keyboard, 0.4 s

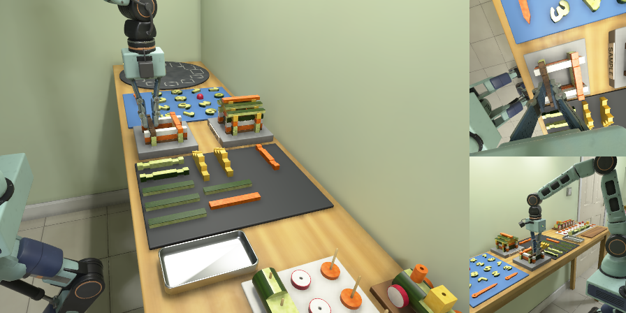R -212 368 768, 1 100 -1, 93 0 36, 13. Base. Camera 448, 3 53 85, 100 -5 0

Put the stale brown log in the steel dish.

> d6 r18 s13 e3 x3
